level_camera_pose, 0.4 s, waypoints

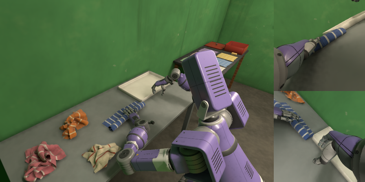R 209 749 1095, 0 100 0, -93 0 36, 54, tips 15 12 124, 21 81 125, 4 81 125, -12 81 122. L 12 888 911, -14 87 47, 51 47 -72, 29, tips 56 -104 74, 27 -143 97, 4 -153 102, -18 -144 98. Base. Camera 1702, 3 56 83, 100 -5 0
R552687524500600500407500536054t500500500i500500500m500500500r500500500 L503722478486587547551547428029t500500500i500500500m500500500r500500500 B500500500

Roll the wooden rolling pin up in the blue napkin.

L500723481486587547551547428029i500501501
